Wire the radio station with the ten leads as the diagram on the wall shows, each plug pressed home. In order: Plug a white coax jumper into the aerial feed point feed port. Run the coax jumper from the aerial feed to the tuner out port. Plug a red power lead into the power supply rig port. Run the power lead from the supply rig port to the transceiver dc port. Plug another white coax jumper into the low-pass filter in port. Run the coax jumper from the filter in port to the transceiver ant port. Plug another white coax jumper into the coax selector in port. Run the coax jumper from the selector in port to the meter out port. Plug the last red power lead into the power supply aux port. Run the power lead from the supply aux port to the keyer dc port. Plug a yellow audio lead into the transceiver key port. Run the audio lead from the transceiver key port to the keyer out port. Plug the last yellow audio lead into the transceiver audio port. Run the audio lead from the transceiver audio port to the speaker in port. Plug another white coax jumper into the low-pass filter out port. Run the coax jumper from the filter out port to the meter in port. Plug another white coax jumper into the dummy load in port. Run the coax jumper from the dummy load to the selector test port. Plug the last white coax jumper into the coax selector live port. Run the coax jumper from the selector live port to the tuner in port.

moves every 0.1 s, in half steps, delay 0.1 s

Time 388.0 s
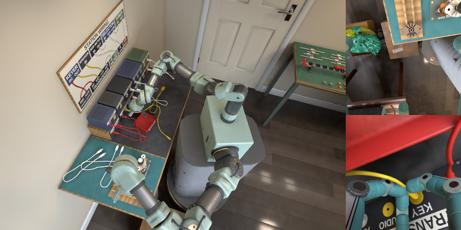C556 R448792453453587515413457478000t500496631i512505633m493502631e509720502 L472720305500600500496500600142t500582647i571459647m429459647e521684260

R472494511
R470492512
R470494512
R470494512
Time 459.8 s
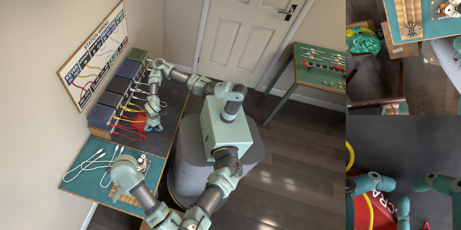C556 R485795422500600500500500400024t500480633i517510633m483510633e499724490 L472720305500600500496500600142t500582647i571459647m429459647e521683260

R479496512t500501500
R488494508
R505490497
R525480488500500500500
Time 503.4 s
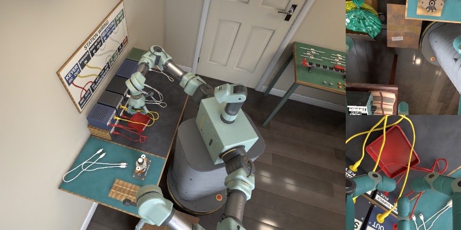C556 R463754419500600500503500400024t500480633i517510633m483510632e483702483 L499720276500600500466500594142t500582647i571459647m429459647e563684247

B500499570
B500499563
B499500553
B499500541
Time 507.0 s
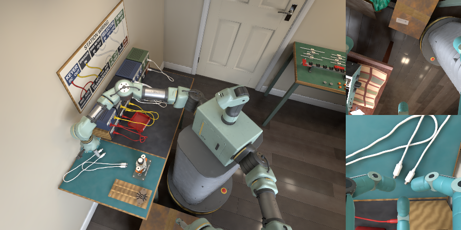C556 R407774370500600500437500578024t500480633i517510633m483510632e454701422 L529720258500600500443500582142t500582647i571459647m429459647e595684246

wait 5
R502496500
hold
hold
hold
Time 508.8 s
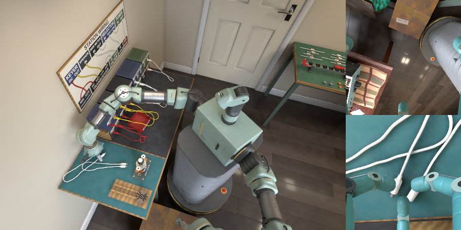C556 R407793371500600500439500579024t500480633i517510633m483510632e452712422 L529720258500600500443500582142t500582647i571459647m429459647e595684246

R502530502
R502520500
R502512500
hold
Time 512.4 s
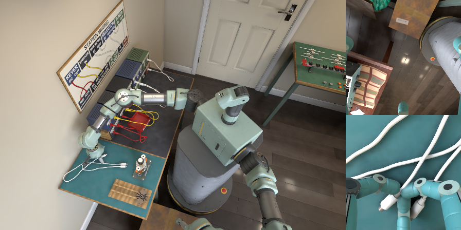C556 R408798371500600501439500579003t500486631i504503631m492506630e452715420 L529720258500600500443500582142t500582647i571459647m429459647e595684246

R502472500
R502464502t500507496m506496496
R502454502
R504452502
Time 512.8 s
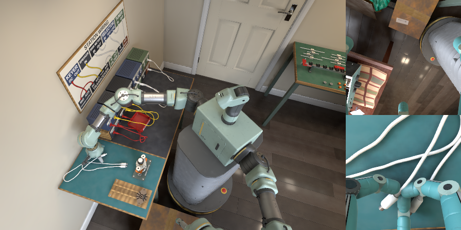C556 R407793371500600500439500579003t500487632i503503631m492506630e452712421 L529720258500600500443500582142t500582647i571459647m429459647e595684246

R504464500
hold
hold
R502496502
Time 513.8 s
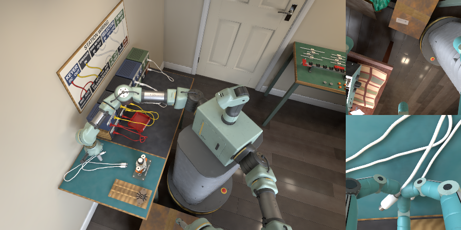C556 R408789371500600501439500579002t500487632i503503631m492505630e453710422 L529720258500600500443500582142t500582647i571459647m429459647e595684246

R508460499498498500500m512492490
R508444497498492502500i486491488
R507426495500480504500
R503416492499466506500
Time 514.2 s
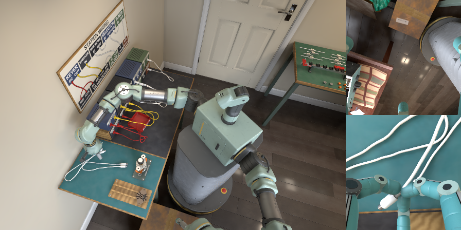C556 R409779370499600499434500575001t500488632i503503631m493505630e453705424 L529720258500600500443500582142t500582647i571459647m429459647e595684246

R497416490499446508500m512492490
R491420489501430512500
R485426488502418516500
R481430488504410519500
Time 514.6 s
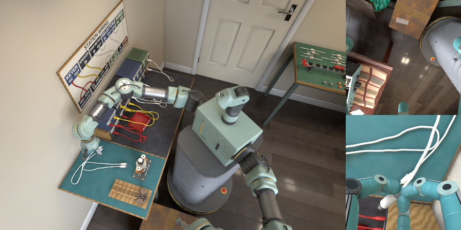C556 R407767368493600498413495548001t500488632i503503631m493505630e454700425 L529720258500600500443500582142t500582647i571459647m429459647e595684246

R479430488506408519500t500513492i485491487m513492489
R479430486508406519500t500514490i483490484m515491486
R479430486510406521500t500516489i481489482m517490485e501484488
R479432486512406521500t500515489i482489482
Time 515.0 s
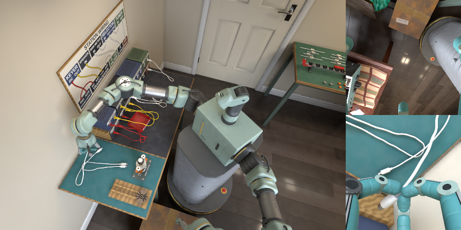C556 R403756366483598496402483495000t500488632i503503631m493505630e454698426 L529720258500600500443500582142t500582647i571459647m429459647e595684246

R479432486516406522500t500515489i481488482m517489484
R479432486518406522500t500515488i480489480m518489483
R479430486521408524500
R479432486521408524500i480489481
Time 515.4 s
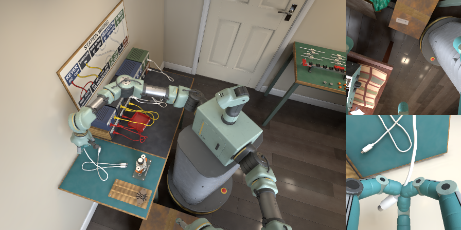C556 R398744363474596493422475442000t500489631i503501630m493505630e455696424 L529720258500600500443500582142t500582647i571459647m429459647e595684246

R479432486525410525500
R479432488527410525500
R483426492529414527500t500516488
R486420498527418529500
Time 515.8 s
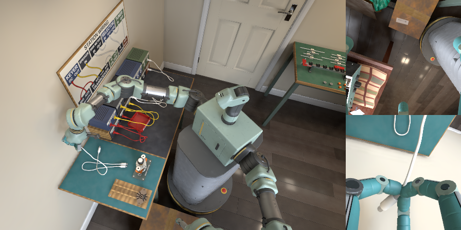C556 R394733361464593491467478408000t500489632i503501631m493505630e455694423 L529720258500600500443500582142t500582647i571459647m429459647e595684246

R495408510527428533500
R503396525524438535500
R514380540520450538500
R520370553516458542500e519464566
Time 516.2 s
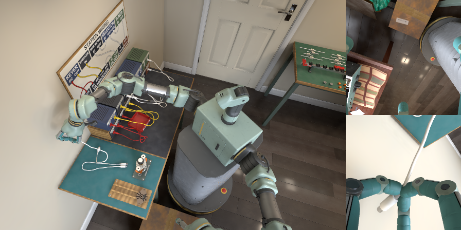C556 R393713364448584486512491401000t500489632i503501631m493505630e457690428 L529720258500600500443500582142t500582647i571459647m429459647e595684246

R526362561513466544500e523464571
R529358564513470544500e525466567
R536360558514474542500e526468559
R541362553512478540500
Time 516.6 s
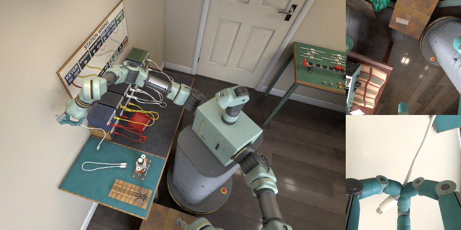C556 R397692373433572482529503404000t500489632i503501631m493505630e461684441 L530720258500600500443500582142t500582647i571459647m429459647e595684246

R550368542510484535500
R557374530507490529500
R568382519504494523500
R577392510500498516500
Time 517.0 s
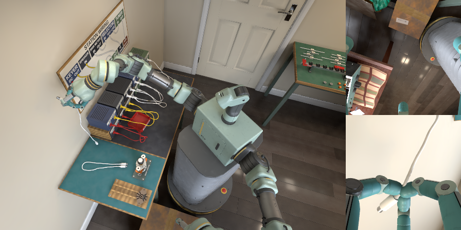C556 R406670379422559479535513407000t500489632i503501631m493505630e466677446 L529720258500600500443500582142t500582647i571459647m429459647e595684246

R586408505499498512500
R592426502499500510500
R596450502
R600468503
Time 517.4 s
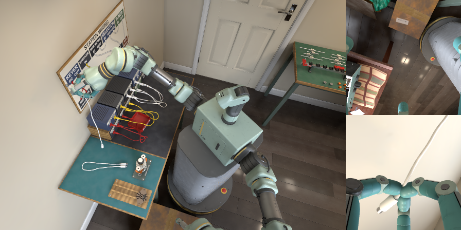C556 R422656380418553479534515407000t500489632i503501631m493505630e472668448 L529720258500600500443500582142t500582647i571459647m429459647e595684246

R604484503
R608492504
R608496502500500500500
R604498501
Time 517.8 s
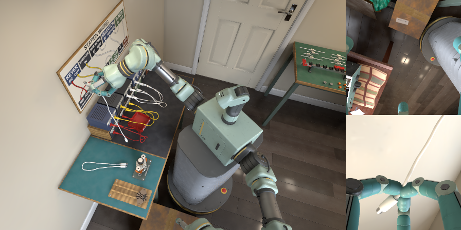C556 R438655380418553478534515407000t500489632i502501631m493505630e479661452 L529720258500600500443500582142t500582647i571459647m429459647e595684246

R592498502
R576498502
R556498504
R538498502
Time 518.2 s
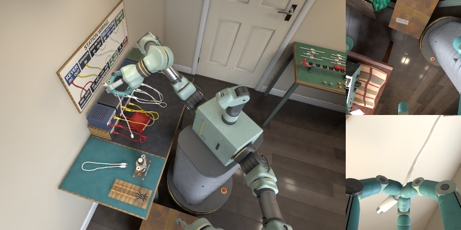C556 R452655380418553478534515407000t500489632i502501631m493505630e486655454 L530720258500600500443500582142t500582647i571459647m429459647e595684246

hold
R510498501
hold
hold
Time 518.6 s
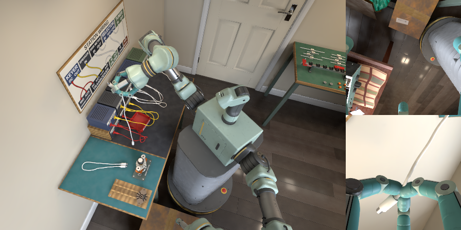C556 R454655380418553479534515407000t500489632i502501631m493505630e487653454 L529720258500600500443500582142t500582647i571459647m429459647e595684246

hold
hold
B500500498
B500500490
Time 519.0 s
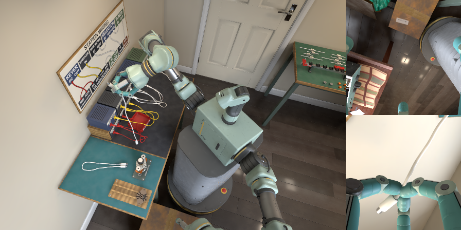C556 R454655380418553479534515407000t500489632i502501631m494505630e487653454 L529720258500600500443500582142t500582647i571459647m429459647e595684246

Rm518488483 B500500476
B499501462
B499501449
R502498504t500514490i483491484m515490486 B499501439
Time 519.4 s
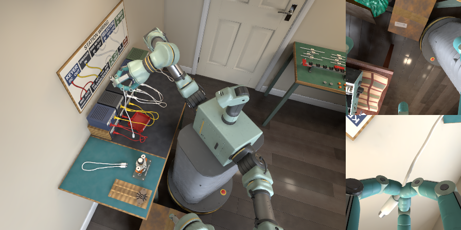C556 R456655396416553489522515404000t500489632i502500631m494505631e496653464 L515720265500600500453500589142t500582647i571459647m429459647e582684246

Rt500512492i486493488m513491490 B500500431
Rm512491489 B499501426
Ri486492487 B499501424
B499501424
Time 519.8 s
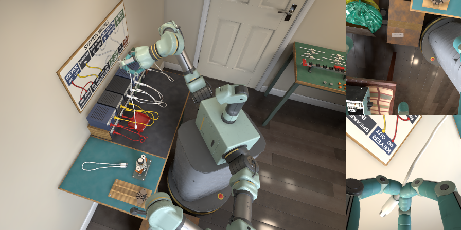C556 R461655420415553505504515401000t500489633i502501631m495505631e515654480 L494720280500600500471500596142t500582647i571459647m429459647e553684249

B500501428
B499501434
B499500444
Ri485492487 B499500455
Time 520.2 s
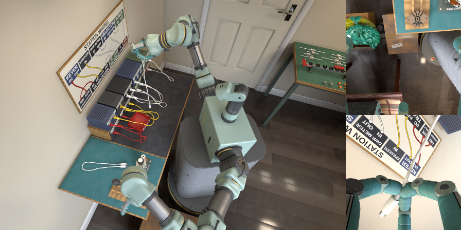C556 R471655443418553521484515402000t500489633i502501631m495505631e537654491 L477720300500600500490500600142t500582647i571459647m429459647e529684257

B500500467
Rt500513491 B500500481
hold
hold
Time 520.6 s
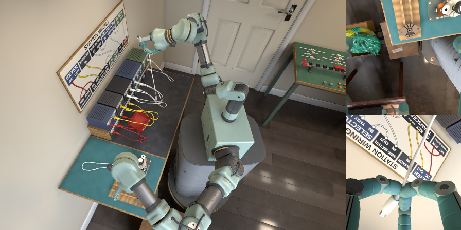C556 R476655450420553527478515404000t500489633i502501631m495505631e544654494 L472720307500600500497500600142t500582647i571459647m429459647e521684261

hold
hold
hold
hold
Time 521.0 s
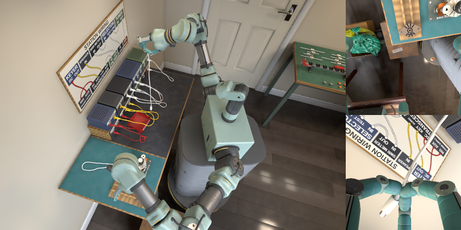C556 R476655450420553527478515404000t500489633i502501631m495505631e544653494 L472720306500600500497500600142t500582647i571459647m429459647e521684261

hold
hold
hold
hold
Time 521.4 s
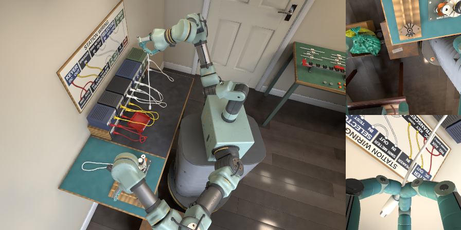C556 R476655450420553527478515404000t500489633i502501631m495505631e544653494 L472720306500600500497500600142t500582647i571459647m429459647e521684261

hold
hold
hold
hold
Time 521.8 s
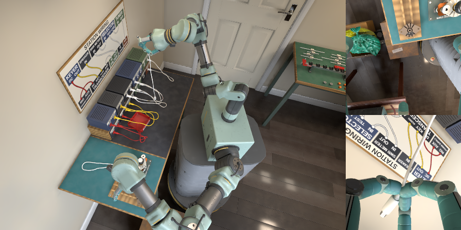C556 R476655450420553527478515404000t500489633i502501631m495505631e544653494 L472720306500600500497500600142t500582647i571459647m429459647e521684261

hold
hold
hold
hold
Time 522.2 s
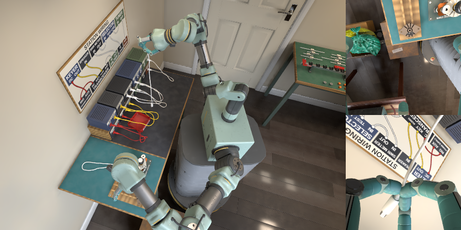C556 R476655450420553527478515404000t500489633i502501631m495505631e544653494 L472720306500600500497500600142t500582647i571459647m429459647e521684261

hold
hold
hold
hold
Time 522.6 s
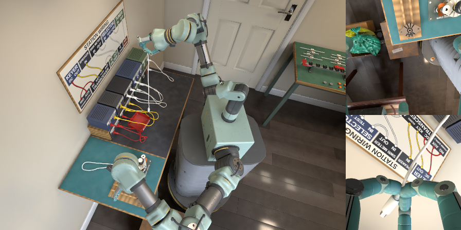C556 R476655450420553527478515404000t500489633i502501631m495505631e544653494 L472720306500600500497500600142t500582647i571459647m429459647e521684261

hold
hold
hold
hold
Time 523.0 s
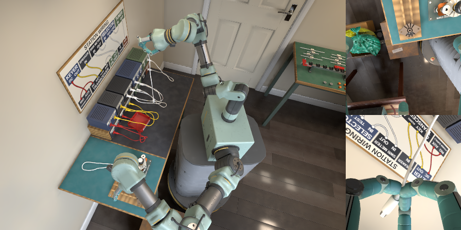C556 R476655450420553527478515404000t500489633i502501631m495505631e544653494 L472720306500600500497500600142t500582647i571459647m429459647e521684261

hold
hold
R507498505501500502500
R514498511500500504500
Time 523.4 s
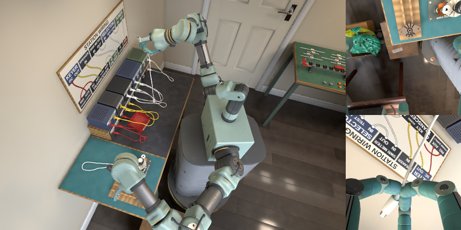C556 R476655450419553527478515404000t500489633i502501631m495505631e544654494 L472720306500600500497500600142t500582647i571459647m429459647e521684261

R526498525503500510500
R540500538505500513500
R554500553506500517500
R566500565505500520500
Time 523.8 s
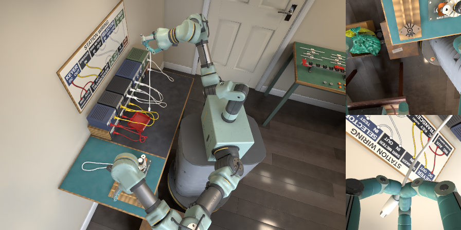C556 R481655456416547528477516404000t500489633i502501631m495505631e549657500 L472720306500600500497500600142t500582647i571459647m429459647e521684261

R575500574505500520500e541566564
R580500578506500517500e541572564
R579502581505500513500
R578504579504500512500t500514489i483491484m514489486
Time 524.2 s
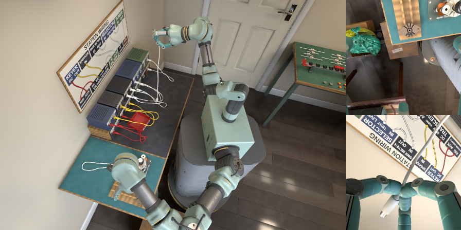C556 R494655469411536529476516404000t500489633i502501631m495505631e557669511 L472720307500600500497500600142t500582647i571459647m429459647e521684261

R574514575502500508500t500514490i484491485m514490487e536578549
R568528569503500505500t500513491i485492487m513491489e531582545
R560548561502502504500t500514490i484491485m513490487e523588540
R552564554t500515489i482490483m515489485e519594537
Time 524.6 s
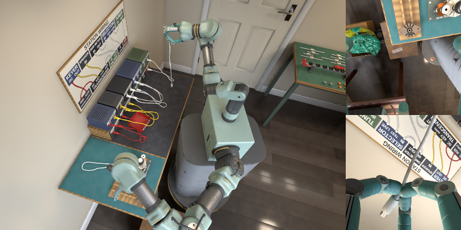C556 R507661483410531529475516405000t500489633i502501632m495505631e563683519 L472720307500600500497500600142t500582647i571459647m429459647e521684261

R541580551500500500500t500513491i485492486m513490488e512604532
R527592549499500494500t500515489i483491484m515489486e511610530
R509602554496500488500t500514490i484491485m514490487e521614523
R493608557495502480500i485492486m513490488e532614515
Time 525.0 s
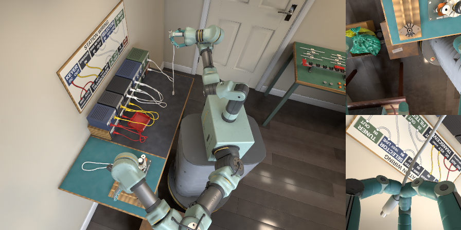C556 R510677492411535529476516404000t500489633i502501632m495505631e566702525 L472720307500600500497500600142t500582647i571459647m429459647e521684261

R473614563492502475500e543610510
R459620565491500469500e547600505
R453624566490500467500e545590500
R453630562489500465500t500515489i483490483m515489485
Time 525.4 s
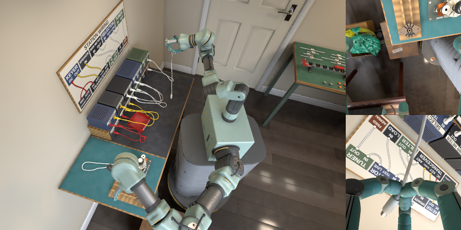C556 R503699503419552526478515404000t500489633i502501632m495505632e574720526 L472720307500600500497500600142t500582647i571459647m429459647e521684261

R458636555489500465500t500516487i481489481m516488483
R465642547488500463500t500518485i479489478m518487480e529560492
R472648539488500463500t500518486e527556491
R476652532488500463500e522548491
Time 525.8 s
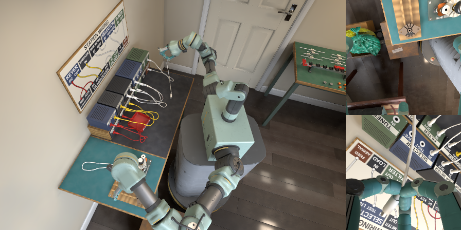C556 R498721511430568523481513403000t500490633i502501632m495505631e579731525 L472720307500600500497500600142t500582647i571459647m429459647e521684261

R479656529488500463500e518540491
R480658528488500463500e512532492
R482658527487500462500e502522495
R482658527487500462500e495512498
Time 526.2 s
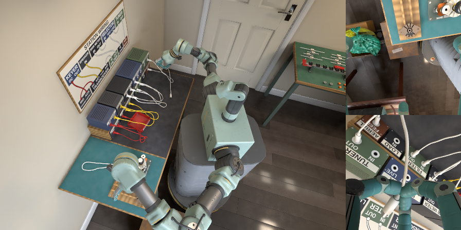C556 R494749516447583517483509402000t500490633i502501632m495505631e582737523 L472720307500600500497500600142t500582647i571459647m429459647e521684261

R480652528489500465500i479488478
R476646528491500469500e478464509
R469634527494500474500e467438514
R463622525495500480500e450416516
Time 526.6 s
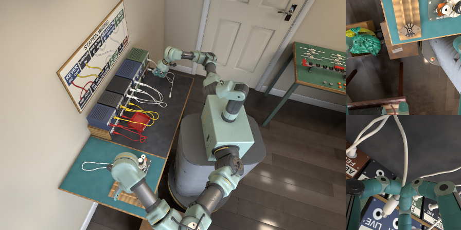C556 R490776520465593511485506401000t500490633i502501632m495505632e579733524 L472720307500600500497500600142t500582647i571459647m429459647e521684261

R455602523496500488500e435422513
R449582519e426432508
R451560514499500498500
R458542510
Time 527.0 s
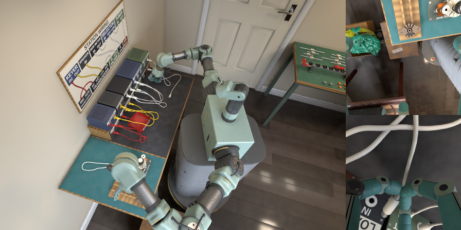C556 R481793525471595509485505401000t500490633i501501632m495505632e568722526 L472720307500600500497500600142t500582647i571459647m429459647e521684261

R470524506
R479510504t500516487i481489480m517488482
R491502500t500513491i485491486m513490488
hold
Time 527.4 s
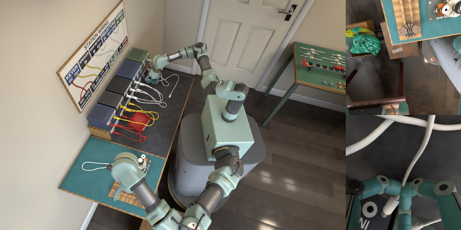C556 R478796526471595509485505401000t500490633i501501632m495505632e562719525 L472720307500600500497500600142t500582647i571459647m429459647e521684261

Rt500513490m513490487
Rt500514490i484491485
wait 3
R502496499
R501496502
R502496504
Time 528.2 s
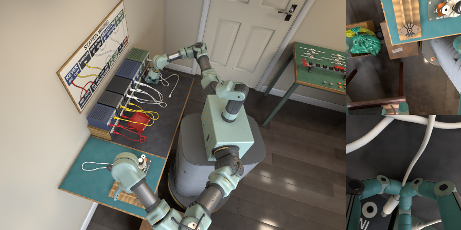C556 R478796526471595509485505401000t500490633i501501632m495505632e562719525 L472720307500600500497500600142t500582647i571459647m429459647e521684261

R502496508
R501496511
R502496513
R502496513
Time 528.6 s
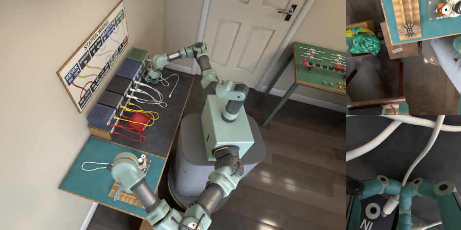C556 R478796528471595509485505401000t500490633i501501632m495505632e562719525 L472720307500600500497500600142t500582647i571459647m429459647e521684261

R502496513
R502496513
R502496513
R501496511
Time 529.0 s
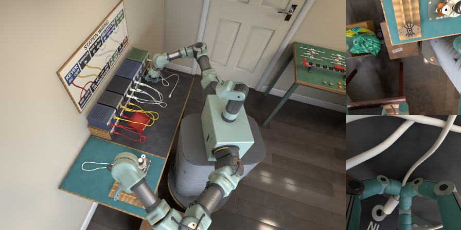C556 R478796530471595509485505401000t500490633i501501632m495505632e562719525 L472720307500600500497500600142t500582647i571459647m429459647e521684261

R499496507
R496498504
R492498502
R491500500
